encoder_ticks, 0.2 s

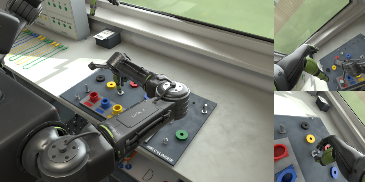R joints 86 14 -95 90 59 -58 51, 517 76 54, -1 0 -100, 82 57 -1, 26, tips 15 27 124, 24 68 125, 6 67 125, -10 40 66, -22 39 60. L joints 111 19 -56 84 70 -116 55, 490 86 425, 0 0 -100, -100 0 0, 96, tips 15 12 123, 21 -106 124, 4 -106 125, -13 -107 122, -28 -104 102. Torso joints 398. Base. Camera -62 -485 709, 59 48 -65, 61 -79 -2
3026,2204,970,3071,2714,1385,2626,26,15,27,124,24,68,125,6,67,125,-10,40,66,-22,39,60,3310,2268,1412,3002,2843,733,2675,96,15,12,123,21,-106,124,4,-106,125,-13,-107,122,-28,-104,102,398,0,0,2048

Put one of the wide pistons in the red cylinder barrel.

3027,2204,970,3071,2715,1385,2625,25,15,28,124,24,66,125,6,65,125,-10,40,66,-21,39,60,3310,2268,1412,3002,2843,733,2675,96,15,12,123,21,-106,124,4,-106,125,-13,-107,122,-28,-104,102,398,0,0,2048
